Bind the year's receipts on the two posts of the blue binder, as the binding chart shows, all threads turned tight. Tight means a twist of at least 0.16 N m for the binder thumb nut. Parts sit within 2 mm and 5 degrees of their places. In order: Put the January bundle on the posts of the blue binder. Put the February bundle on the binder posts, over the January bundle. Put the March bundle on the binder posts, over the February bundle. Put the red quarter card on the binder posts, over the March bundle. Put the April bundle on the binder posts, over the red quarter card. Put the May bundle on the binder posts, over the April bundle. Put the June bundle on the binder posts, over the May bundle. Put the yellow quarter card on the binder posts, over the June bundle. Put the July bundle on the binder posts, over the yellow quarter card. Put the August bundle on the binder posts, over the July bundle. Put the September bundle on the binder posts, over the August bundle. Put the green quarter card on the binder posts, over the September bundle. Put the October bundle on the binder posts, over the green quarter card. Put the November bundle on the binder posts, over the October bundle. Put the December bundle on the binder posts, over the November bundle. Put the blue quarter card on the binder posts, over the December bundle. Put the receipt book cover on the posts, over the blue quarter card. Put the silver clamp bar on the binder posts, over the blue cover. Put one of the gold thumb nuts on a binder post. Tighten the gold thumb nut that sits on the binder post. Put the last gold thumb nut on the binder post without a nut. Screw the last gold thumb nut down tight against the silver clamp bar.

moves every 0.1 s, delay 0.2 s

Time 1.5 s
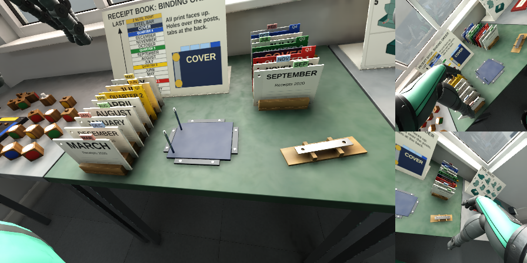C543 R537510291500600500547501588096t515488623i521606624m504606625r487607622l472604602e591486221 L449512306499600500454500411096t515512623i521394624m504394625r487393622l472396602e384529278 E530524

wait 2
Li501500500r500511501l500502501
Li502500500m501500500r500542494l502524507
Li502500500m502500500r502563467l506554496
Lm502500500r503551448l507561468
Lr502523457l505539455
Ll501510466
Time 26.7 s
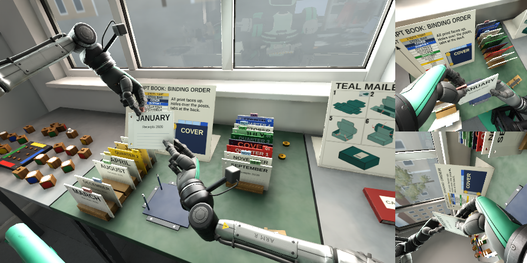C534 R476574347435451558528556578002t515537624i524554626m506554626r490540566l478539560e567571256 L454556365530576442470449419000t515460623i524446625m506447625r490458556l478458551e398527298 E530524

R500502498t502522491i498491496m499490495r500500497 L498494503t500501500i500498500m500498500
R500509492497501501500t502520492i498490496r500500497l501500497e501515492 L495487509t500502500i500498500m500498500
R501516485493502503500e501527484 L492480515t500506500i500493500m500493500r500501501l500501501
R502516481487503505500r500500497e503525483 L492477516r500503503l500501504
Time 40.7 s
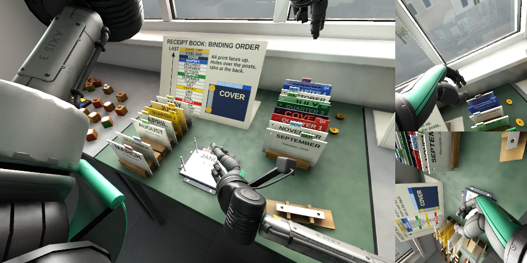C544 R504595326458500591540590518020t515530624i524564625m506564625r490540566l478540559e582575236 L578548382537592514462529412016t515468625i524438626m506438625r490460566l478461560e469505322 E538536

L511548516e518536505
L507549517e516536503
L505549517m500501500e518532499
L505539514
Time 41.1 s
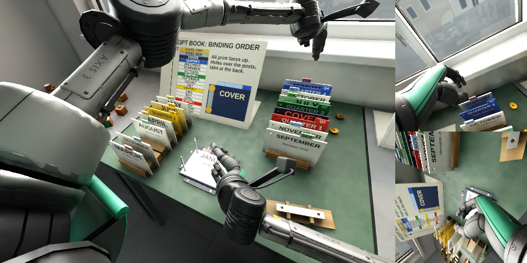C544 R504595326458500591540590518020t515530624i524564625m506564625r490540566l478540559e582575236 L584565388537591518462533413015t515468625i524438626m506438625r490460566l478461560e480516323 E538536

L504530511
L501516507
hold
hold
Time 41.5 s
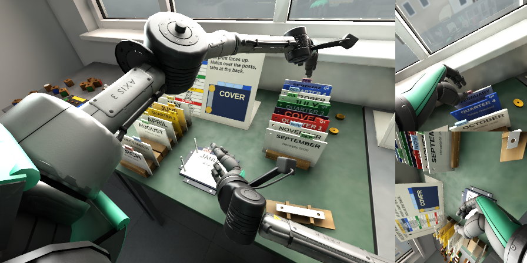C544 R504595326458500591540590518020t515530624i524564625m506564625r490540566l478540559e582575236 L587583394537591518462532413015t515468625i524438626m506439625r490460566l478461560e487528322 E538536

hold
hold
hold
L501508502500499499500
L502515503500498499500
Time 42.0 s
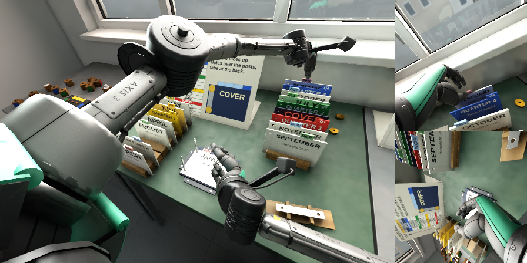C544 R504595326458500591540590518020t515530624i524564625m506564625r490540566l478540559e582575236 L587584394537591518463533413015t515468625i524438626m506439625r490460566l478461560e488529322 E538536

L504518503
L504515503501499500500
L504512502
L503508502t500496500i500504500m500502501
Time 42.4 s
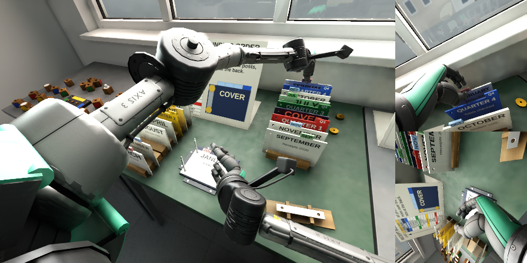C544 R504595326458500591540590518020t515530624i524564625m506564625r490540566l478540559e582575236 L588590396538591519465533412015t515468625i524438626m506439625r490460566l478461560e491533320 E538536

L502505501t500494500i500506500m500504501
L501503501t500494500i500506500m500505500
Lt500494499i500506499m500506499
Lt500494500i500506500m500506500
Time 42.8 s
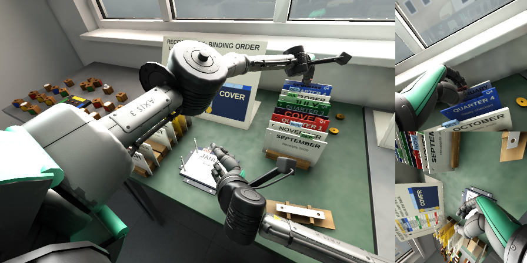C544 R504595326458500591540590518020t515530624i524564625m506564625r490540566l478540559e582575236 L589593396538591520465534413010t515465625i524442626m506440626r490460566l478461560e494538318 E538536

Lt500499500i500501500m500505500
L500498500t500494498i499503499m500502499
L500490500t501485494i498507496m499505496r500499498l501500498
L500479500t502477490i497510495m499508494r500500497
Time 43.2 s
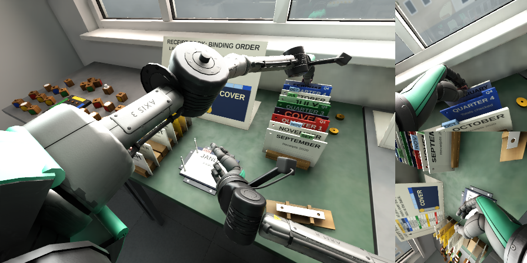C544 R504595326458500591540590518020t515530624i524564625m506564625r490540566l478540559e582575236 L589594396538590520465534413002t515463626i524446627m507446627r490460566l478461560e494538318 E538536

L499468497t503477490i497511495m499510494r500500497l501500497
L497462495500499500500i497512495m499511494r500500497
L496455493r500500497l501500497
L496451492r500500497
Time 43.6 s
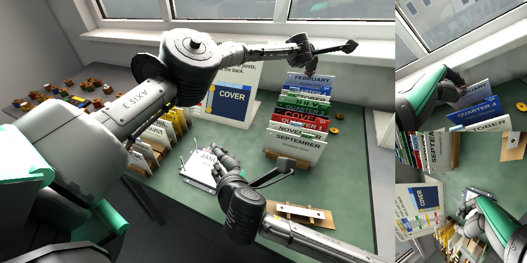C544 R504595326458500591540590518020t515530624i524564625m506564625r490540566l478540559e582575236 L589584396538590520465534413000t515460624i523446625m506446625r490460563l479461557e492533319 E538536

L493449490499501500500m500510495r500499497l500500498
L488453487497501501500r500499497l500500498
L475466483494502502500
R500498500 L464480478491504502500r500499498l500499498e453479510
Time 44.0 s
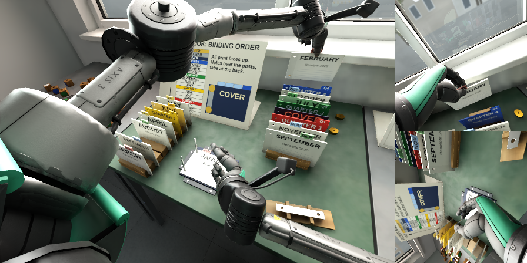C544 R504595326458500591540590518020t515530624i524564625m506564625r490540566l478540559e582575236 L586563392538591519465533412000t515460624i523446625m506446624r490460559l479461554e485522322 E538536

R499491500504500498500 L457490476489505502500e447484509
R500483500509500496500 L455495474488506502500e448491506
R501477499512500494500 L455496473487506503500t502478491r499499499l500499499e449496503
R505476498514500493500 L455498473487506503500e453500501
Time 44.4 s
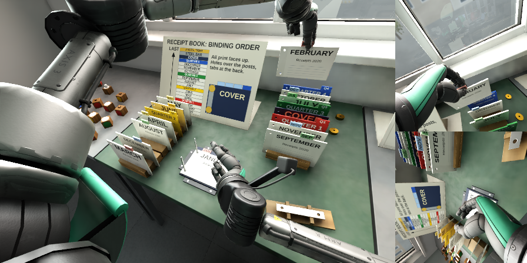C544 R504593326458497591542588522020t515530624i524564625m506564625r490540566l478540559e582575236 L571555382536593506460522411000t515460624i523446625m506446624r490459557l478460552e467514326 E538536

R511477497515500493500 L456496474487506503500
R517483495515500493500 L455497474487505503500
R523487494515500492500 L456496474488505503500
R527489493516500492500 L456496474488506503500
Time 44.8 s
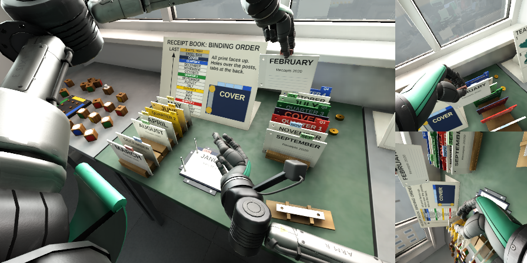C544 R508583325457483589550577539020t515530624i524564625m506564625r490540566l478540559e585573235 L553553370533594488452506413000t515460624i523446625m506446624r490458556l478459551e447513326 E538536

R529490493516500493500 L456496474487506503500e462509490
R530491493515500493500 L455496474487506502500e464508488
R529492493515500493500 L456496474488506502500
R528491493515500493500 L457496474488506503500
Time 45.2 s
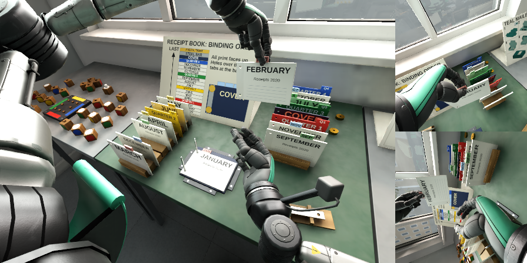C544 R519577322454469583558560555020t515530624i524564625m506564625r490540566l478540559e593571228 L533550358528591471445490417000t515460624i523446625m506446624r490458556l478459551e429516323 E538536

R523492494512500494500 L464497478489505503500
R517494496509500496500 L473497484492504502500
R510497498505500498500 L485499492495502501500
hold
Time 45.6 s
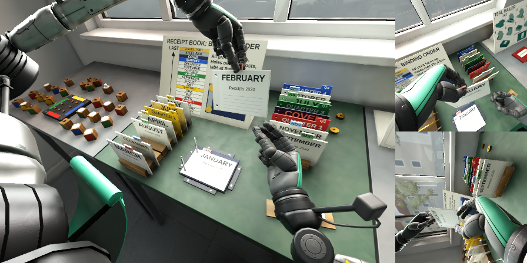C544 R529573320450459577563544564020t515530624i524564625m506564625r490540566l478540559e599569219 L518548349524587457440478423000t515460624i523446625m506446624r490458556l478459551e416521317 E538536

hold
Lt503478490i499511496m499509496r500499500l500499499
L500500499
hold
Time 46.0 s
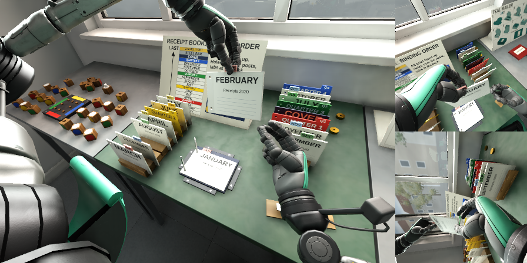C544 R531573319450457575563540566020t515530624i524564625m506564625r490540566l478540559e600569217 L514548346522586453439475425000t515460624i523447625m506446624r490458556l478459551e413522316 E538536

hold
hold
L499500500
hold
hold
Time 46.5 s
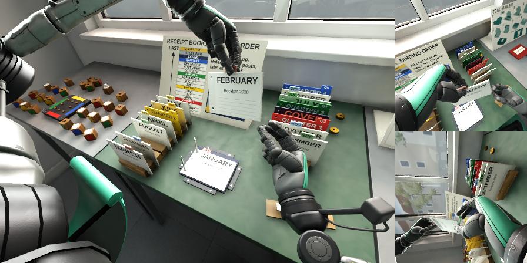C544 R531573319450457575563541566020t515530624i524564625m506564625r490540566l478540559e600569218 L514548346522585453439475425000t515460624i524447625m506446625r490457556l478458550e413522316 E538536

hold
R499498507504501497500
R497497514507502495500t500501500i500498500m500499500
R495495517506501495500t501505499i499499500m500498499
